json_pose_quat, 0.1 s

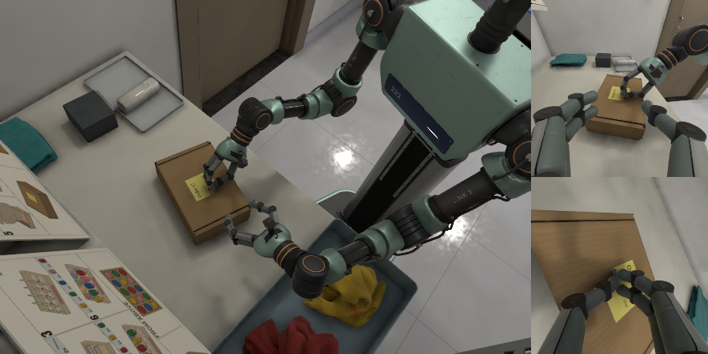R 570 -195 100, 66 23 -72, 75 -28 60, 0, tips 0 -8 145, 12 5 146, -12 2 144. L 572 -28 214, 14 -93 -34, -99 -15 0, 59, tips 0 39 146, 12 -37 146, -12 -37 146. Base. Camera 823 293 1080, -35 -38 -86, -85 50 12
{"right": {"position": [0.570, -0.195, 0.100], "rotation": [0.127, 0.718, 0.586, 0.354], "gripper": 0.000, "thumb": [0.000, -0.008, 0.145], "index": [0.012, 0.005, 0.146], "middle": [-0.012, 0.002, 0.144]}, "left": {"position": [0.572, -0.028, 0.214], "rotation": [0.376, 0.621, -0.534, 0.434], "gripper": 0.059, "thumb": [0.000, 0.039, 0.146], "index": [0.012, -0.037, 0.146], "middle": [-0.012, -0.037, 0.146]}, "base": [0.000, 0.000, 0.000]}

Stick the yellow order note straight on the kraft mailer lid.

{"right": {"position": [0.573, -0.195, 0.102], "rotation": [0.104, 0.712, 0.627, 0.298], "gripper": 0.001, "thumb": [0.000, -0.011, 0.145], "index": [0.012, 0.009, 0.146], "middle": [-0.012, 0.007, 0.145]}, "left": {"position": [0.572, -0.028, 0.215], "index": [0.012, -0.038, 0.146], "middle": [-0.012, -0.038, 0.146]}}
